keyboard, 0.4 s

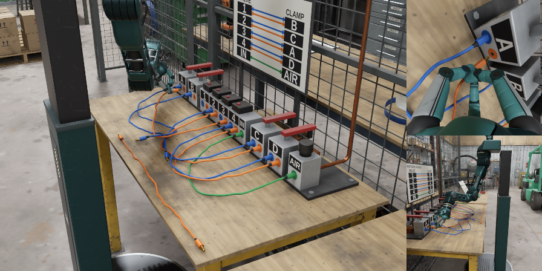R -153 725 1948, 48 84 27, 79 -27 -55, 4, tips 0 -7 151, -10 -6 133, -11 6 152. Base. Camera 1605, -1 44 90, 100 2 0

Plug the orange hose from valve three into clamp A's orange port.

> d5 r1 w4 k1 e1 x1
